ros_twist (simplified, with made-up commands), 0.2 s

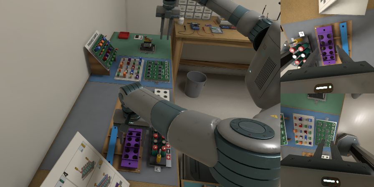R 557 -317 235, 1 1 -100, -100 -7 -1, 28. L 624 305 46, 0 0 -100, 100 7 0, 76. Base. Camera 539 695 669, 11 -74 -67, -98 -17 3

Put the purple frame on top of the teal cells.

right_twist: {linear: {x: 0.000, y: 0.000, z: 0.000}, angular: {x: 0.00, y: 0.00, z: 0.00}}
right_gripper: {position: 0.028}
left_twist: {linear: {x: 0.001, y: -0.001, z: -0.050}, angular: {x: 0.00, y: 0.00, z: 0.00}}
left_gripper: {position: 0.076}
cmd_vel: {linear: {x: 0.000, y: 0.000}, angular: {z: 0.00}}
